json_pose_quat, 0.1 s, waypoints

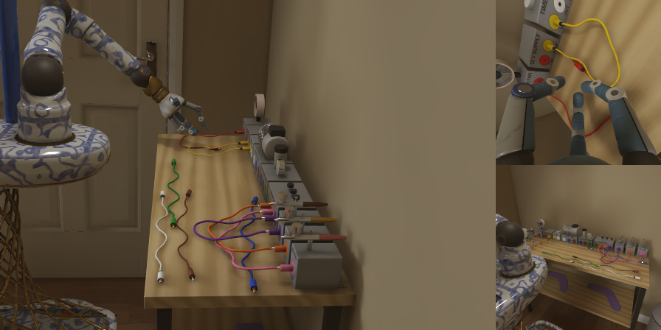R 495 320 65, 72 -13 -68, -67 12 -73, 23, tips 0 -32 147, 12 7 147, -11 6 147. Base. Camera 421 -1585 660, 13 93 -35, 99 -11 6
{"arm": {"position": [0.495, 0.320, 0.065], "rotation": [0.257, -0.589, 0.702, -0.307], "gripper": 0.023, "thumb": [0.000, -0.032, 0.147], "index": [0.012, 0.007, 0.147], "middle": [-0.011, 0.006, 0.147]}, "base": [0.000, 0.000, 0.000]}

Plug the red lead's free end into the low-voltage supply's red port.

{"arm": {"position": [0.501, 0.306, 0.057], "rotation": [0.270, -0.583, 0.695, -0.321], "thumb": [0.000, -0.032, 0.146], "index": [0.012, 0.008, 0.146], "middle": [-0.012, 0.007, 0.147]}}
